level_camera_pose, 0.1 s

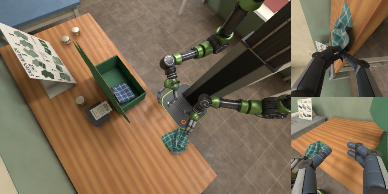R 204 747 225, -31 38 -87, -94 0 34, 39, tips 0 -29 146, 12 28 146, -12 28 147. L 391 902 74, -41 24 -88, 10 97 22, 0, tips 0 7 146, 12 -4 148, -12 -3 148. Base. Camera 934, 11 94 32, 99 -12 0
R551687306469538413406500534039t500500500i500500500m500500500 L598726269459524412510597522000t500500500i500500500m500500500 B500500500

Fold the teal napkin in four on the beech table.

R551687306469538413406501534040 L596717268460526412511597523001t500493497i500505497m500506497
